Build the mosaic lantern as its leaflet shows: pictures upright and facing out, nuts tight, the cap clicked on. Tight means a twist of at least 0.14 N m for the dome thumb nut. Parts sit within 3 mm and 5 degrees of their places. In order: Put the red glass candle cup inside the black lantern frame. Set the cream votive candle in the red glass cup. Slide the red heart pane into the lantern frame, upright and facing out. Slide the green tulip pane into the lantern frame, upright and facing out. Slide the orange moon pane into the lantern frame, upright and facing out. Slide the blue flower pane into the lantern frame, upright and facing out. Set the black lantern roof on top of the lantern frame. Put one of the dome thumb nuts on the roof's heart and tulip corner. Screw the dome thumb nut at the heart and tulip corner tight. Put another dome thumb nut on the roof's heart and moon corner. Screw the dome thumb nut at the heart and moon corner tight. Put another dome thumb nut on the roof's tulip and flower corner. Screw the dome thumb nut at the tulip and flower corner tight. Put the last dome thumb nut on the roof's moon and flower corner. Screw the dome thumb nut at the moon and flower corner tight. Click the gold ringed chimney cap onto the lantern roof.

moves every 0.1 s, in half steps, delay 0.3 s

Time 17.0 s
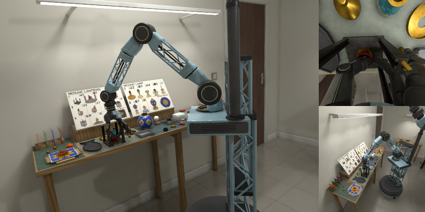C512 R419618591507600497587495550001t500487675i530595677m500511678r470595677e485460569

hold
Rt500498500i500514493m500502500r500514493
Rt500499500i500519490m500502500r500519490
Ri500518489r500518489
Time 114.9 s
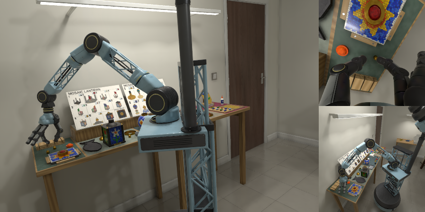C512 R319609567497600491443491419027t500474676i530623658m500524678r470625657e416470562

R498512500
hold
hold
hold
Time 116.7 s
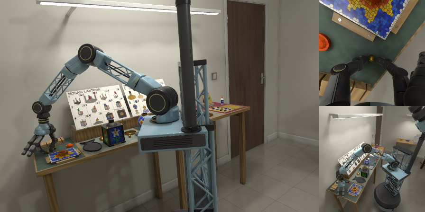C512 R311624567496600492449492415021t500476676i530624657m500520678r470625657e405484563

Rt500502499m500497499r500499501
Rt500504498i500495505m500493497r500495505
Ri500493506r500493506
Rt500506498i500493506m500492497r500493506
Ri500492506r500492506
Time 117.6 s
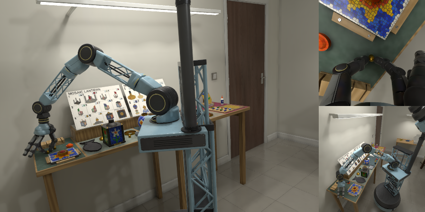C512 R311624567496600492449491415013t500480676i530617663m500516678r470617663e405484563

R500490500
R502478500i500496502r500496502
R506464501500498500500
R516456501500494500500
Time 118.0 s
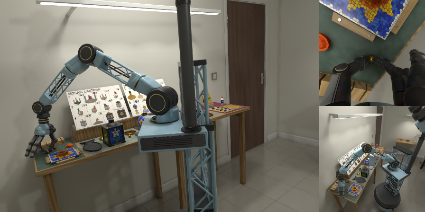C512 R311624567496600492449491415013t500480676i530607670m500516678r470607670e405484563

R543448503500486500500
R570442507502476500500
R593442511502468500500
R603450512502462498500
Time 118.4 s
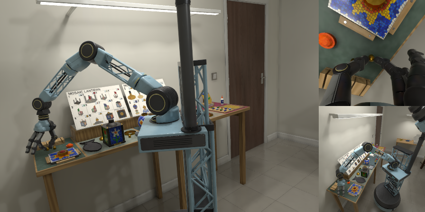C512 R313617567496600492450491414013t500480676i530604672m500516678r470604672e409479563

R610458515500460498500
R614462514500458498500
R614462516501458496500
R612462517501456496500
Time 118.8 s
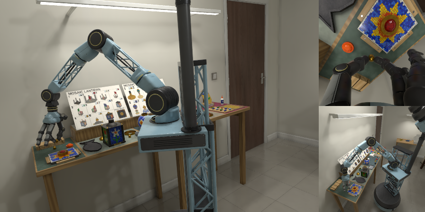C512 R331605569497600493471493405013t500480676i530604672m500516678r470604672e424464565

R609460523500452498500
R608458529500450498500
R603456536499446496500
R597454539499444496500
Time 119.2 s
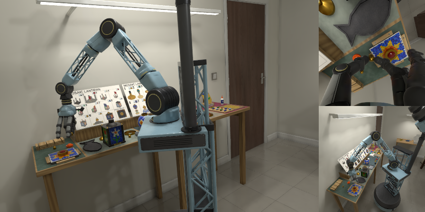C512 R355597572500600494502494400013t500480676i530604672m500516678r470604672e442451567

R590454546497442496500
R583454554497440496500
R575474553497440496500
R569500550497444496500
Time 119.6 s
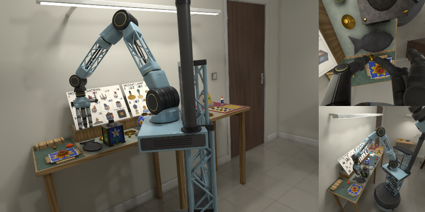C512 R377587579502600494541494409013t500480676i530604672m500516678r470604672e462442567

R548522535497462496500
R521534517500484498500
R503528504500496498500
hold
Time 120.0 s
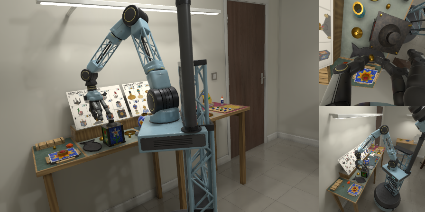C512 R394582590506600494576492436013t500480676i530604672m500516678r470604672e475438568

hold
R502498500
hold
R500506500
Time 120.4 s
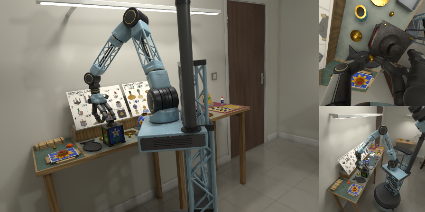C512 R396587592507600494581490442013t500480676i530604672m500516678r470604672e474440572

R500512498
R498516498
R500518498
R500512500
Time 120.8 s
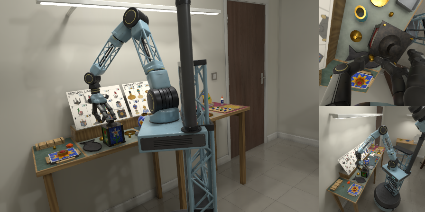C512 R397587592507600494581490442013t500480676i530604672m500516678r470604672e474440572

R500504500
hold
hold
R502502500500532500500
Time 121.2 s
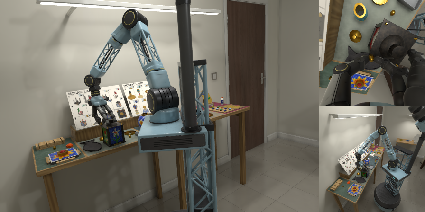C512 R396591592507600494580490441013t500480676i530604672m500516678r470604672e473442574

R502504500500568500500
R502504500500590500500
R502504500500600500500
R502504500500602500500
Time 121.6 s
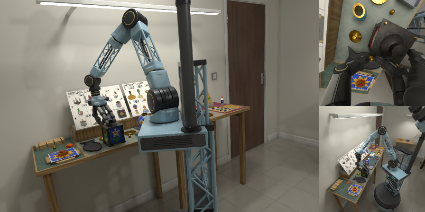C512 R396591592507600493575490435013t500480676i530604672m500516678r470604672e472441573

R502502500502600500500
R502504500502596500500
R502504498504590499500
R502504498506586497500
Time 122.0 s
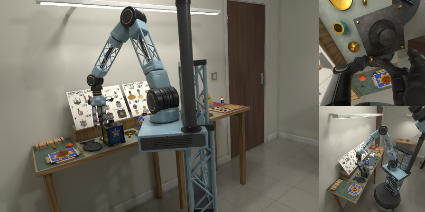C512 R396591592501600491514491401012t500480676i530604672m500516678r470604672e471439567

R500504498505584495500
R500504498503582495500
R500504498503580495500
R500504498503582495500
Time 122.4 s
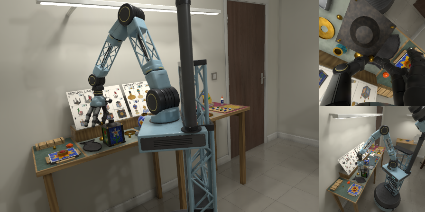C512 R396591592497600495449494414012t500480676i530604672m500516678r470604672e469437560

R500506500503582493500
R500506500501584494500
R500504500499590496500
R500504500500592498500
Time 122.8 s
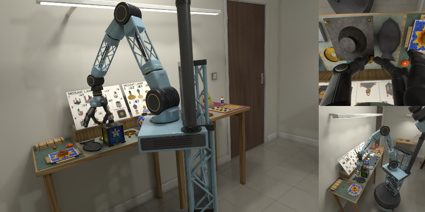C512 R396591592499600499409499459012t500480676i530604672m500515678r470604672e465436554

R500504500502594502500
R500504500502594502500
R500504500503590504500e496500485
R500504500503588504500
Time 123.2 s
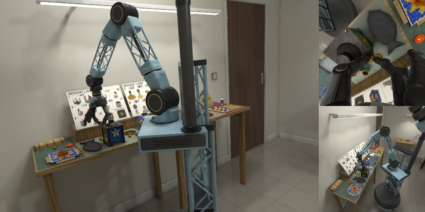C512 R396591592502600499403502523012t500480676i530604672m500516677r470604672e461436550

R502502498505586505500i500499501m500494499r500499501
R500502498507584503500
R500502498507580503500
R498502500506580501500
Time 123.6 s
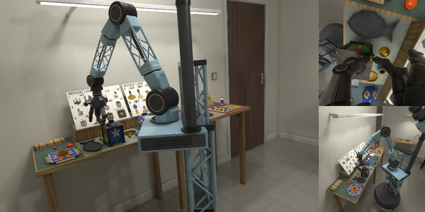C512 R397591592500600501439499579013t500480676i530604672m500515677r470604672e460436546

R498500500506580499500
R498502500504580499500
R498502500504582499500
R498500502502588500500
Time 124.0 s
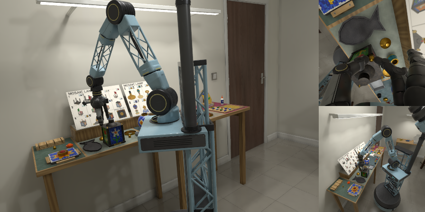C512 R397591592500600506496494600013t500480676i530603673m500516678r470603673e458436540

R498502502502594500500
R498502502500596500500
R498502502500596500500
R498502502500598500500
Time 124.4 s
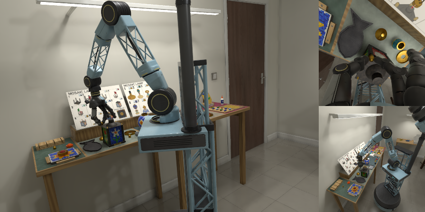C512 R397591592505600506555492583013t500480676i530603673m500516678r470603673e453437535

R500500502500600500500
R500502502500604500500
R500502502500606500500e473512486
R500500502500600500500
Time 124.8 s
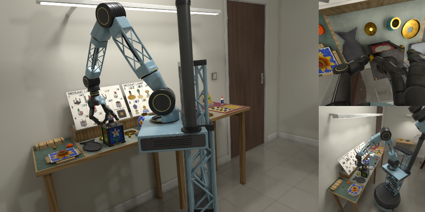C512 R397591592508600502596491526013t500480676i530603673m500516678r470603673e447439531

R500500502500588500500
R500502502500556500500
R500502500500510500500
R500500500500462498500t500503499m500496499
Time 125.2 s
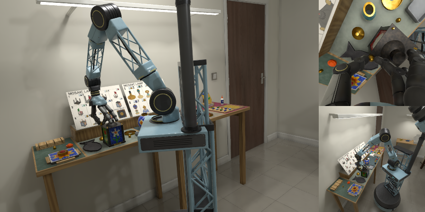C512 R397591592507600496588491452013t500480676i530603673m500516678r470603673e441442527

R500496500500422498500t500499500m500499500
R500492500500400500500m500501500
R502490500500394500500t500499500
R502492500500394500500t500499500m500501500
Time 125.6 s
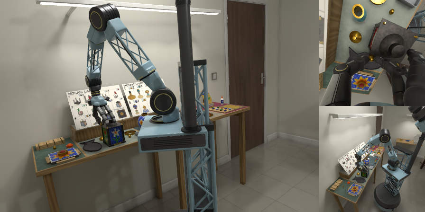C512 R397591592507600495581491443013t500480676i530603673m500516679r470603673e440442526

R500496500500396500500t500498500m500502500
R500498500500400500500t500495500m500505500
R500500500500404500500t500497500i500511493r500511493
R500500500500406500500t500499500i500515490r500516490
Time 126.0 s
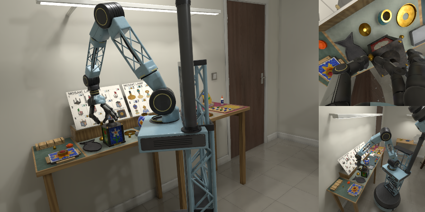C512 R397589592509600501598491516015t500479676i530603673m500517679r470603673e446439530

R500500500500410500500i500516489r500516489
R500500500498416502500i500513490r500512491
R500500500498420502500r500508494
R502500500496422501500i500505496m500500499
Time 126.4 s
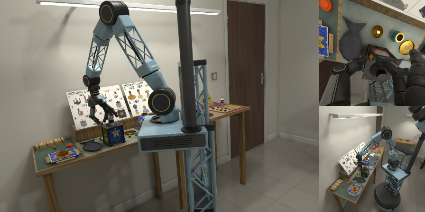C512 R397589592506600506561491578022t500476676i530611668m500521679r470611668e452437533

R500500500496422501500r500502498
R500502502494424499500i500501499r500502498e519498531
R500502502493424497500
R500500502493422497500
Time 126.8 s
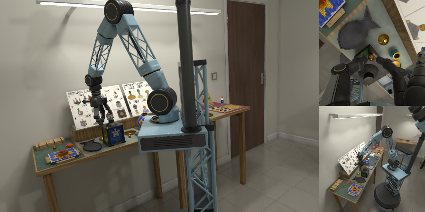C512 R397589592501600507504493600022t500476676i530623658m500521679r470623659e457435537

R498500500493420497500i500503497
R498502500495416497500r500503497
R500502500495414497500
R500500498497412496500
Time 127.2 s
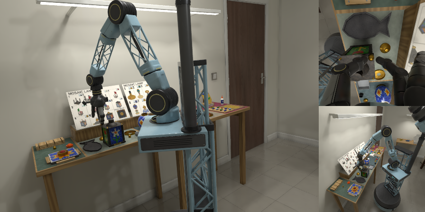C512 R397589592500600502448498585022t500476676i530622660m500521678r470622659e460435543

R500500500500408498500r500504497
R500500500500408500500
R500500498498412502500r500503497
R502498498499416504500r500501499
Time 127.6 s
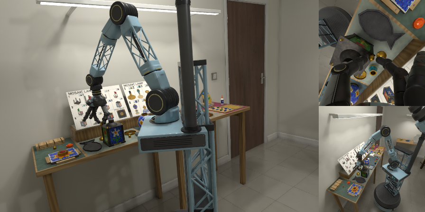C512 R396590592502600499407502536022t500476676i530622659m500521678r470622659e461436548

R502498500499418504500
R500498500497420507500
R500500500497422505500
R502500502497422505500
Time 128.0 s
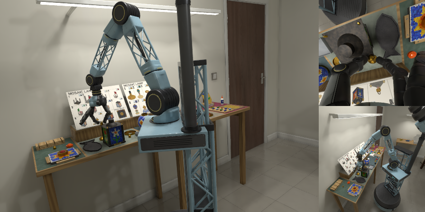C512 R396590592501600499405500470022t500476676i530622659m500521678r470625656e464436551

R502500500495422505500e518504536
R502500502494420503500
R500500502494414501500
R498500500496410501500
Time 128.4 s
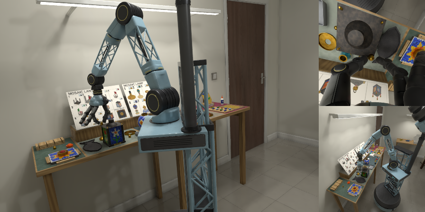C512 R396589592498600496439496421022t500476676i530622659m500521678r470625656e468436556

R500498500498406500500
R502500500498402500500
R498504500500398500500
R498506500500396500500
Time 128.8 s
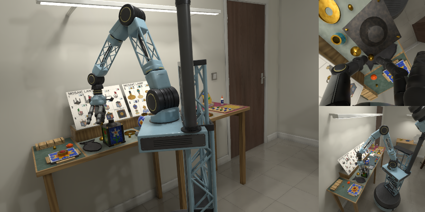C512 R396589592500600491498491400022t500476676i530622659m500521678r470625656e471438564

R500508498500406500500t500504500i500503498m500497500
R500510498500426500500t500506500m500496500e510516535
R500508498500454500500m500496500e514516536
R502504502500482500500t500501500m500496500e509508521
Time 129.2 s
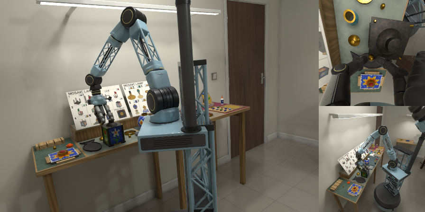C512 R397590592506600493568491427022t500476676i530622659m500521678r470625656e472440570

Rm500495500
Rt500504499i500499501m500497499r500499501
Rt500507498i500494505m500495498r500493506
R500502500500518500500i500493506
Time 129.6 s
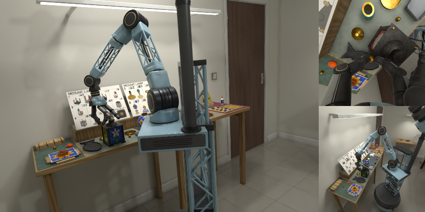C512 R396591592508600495590491458015t500480676i530624657m500518678r470625656e474443576

R502502500500550500500i500492506r500493506
R502502500500580498500i500492506r500492506
R502502500500596498500i500492506r500492506
R502502500500602500500i500492505r500492506
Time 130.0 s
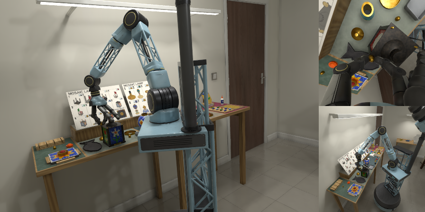C512 R396591592507600495588491454014t500480676i530620660m500517678r470620661e473442576

R502500498500604500500i500492505r500493505
R502500498500602500500i500492505
R502502498502596500500
R502502498504592499500
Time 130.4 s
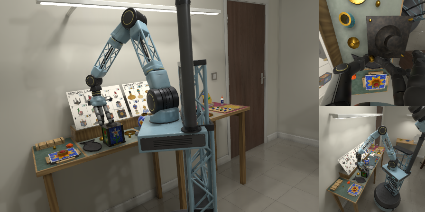C512 R397591592504600492541491409014t500480676i530611667m500517678r470612667e472440571

R500502498504588499500
R499502496504584497500
R497502496505582495500
R498502498505580495500
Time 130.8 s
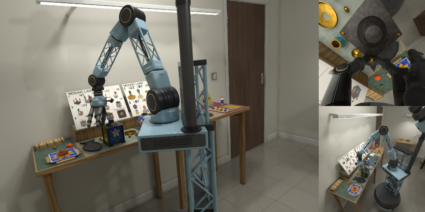C512 R397591592498600493471493405014t500480676i530604672m500517678r470608670e470438563

R498502498503582495500
R498504498503582495500
R498504500503586495500
R498502500501590496500
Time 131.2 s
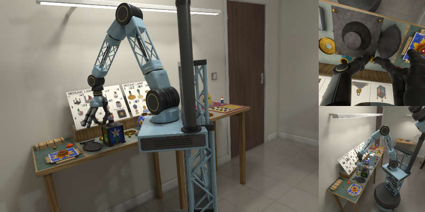C512 R397591592499600498421497438014t500480676i530603672m500517678r470607670e467436556

R498502500500592498500
R498502500500596500500
R498502500500596502500
R500502500503592504500
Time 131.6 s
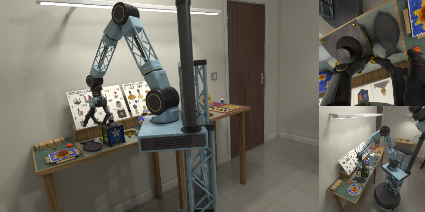C512 R397592592501600500400501497014t500480676i530603672m500517678r470607670e462436552

R500500502503590504500
R500500500505586505500
R498500500507584503500
R498500500507580503500
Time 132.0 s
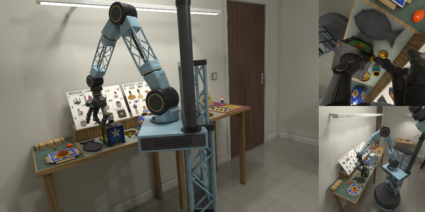C512 R397592592501600500421501562014t500480676i530603672m500517678r470607670e460436547

R498500500507580503500
R498498502506580501500
R498500502506580499500
R498500500504580499500e481506481
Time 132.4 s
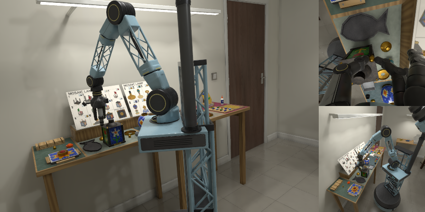C512 R397592592500600504473496596014t500480676i530603672m500517678r470607670e458436542

R498500502502586500500
R499500504502590500500
R498500502502594500500i500499500
R498500502502598500500
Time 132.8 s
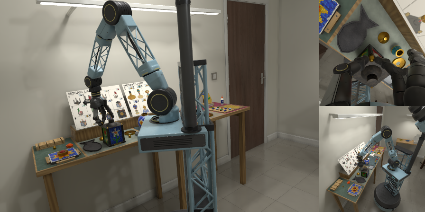C512 R397591592503600507532492595014t500480676i530603672m500517678r470607670e454436536

R498500502500600500500
R500500502500602500500
R501500504500604500500
R500500502500606500500
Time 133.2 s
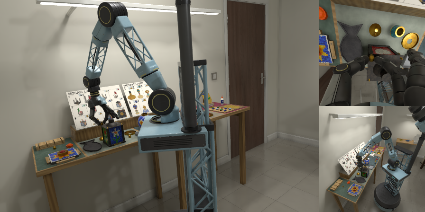C512 R397591592508600504585491551014t500480676i530602672m500517678r470607670e448439532

R500500502500602500500
R502500502500594500500e482510489
R502500502500574500500
R502500500500528500500
